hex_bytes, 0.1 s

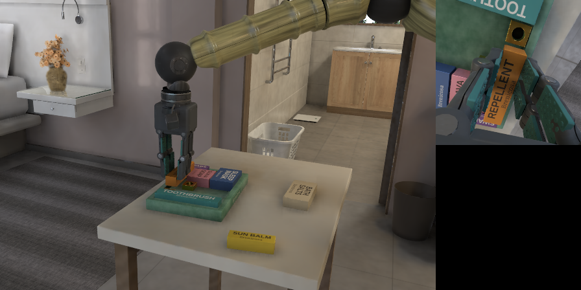R -84 330 881, 0 100 0, -95 -1 30, 26. Camera 394, 1 30 95, 100 -3 0

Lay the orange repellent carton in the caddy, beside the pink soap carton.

8037FC81D800800800CD7
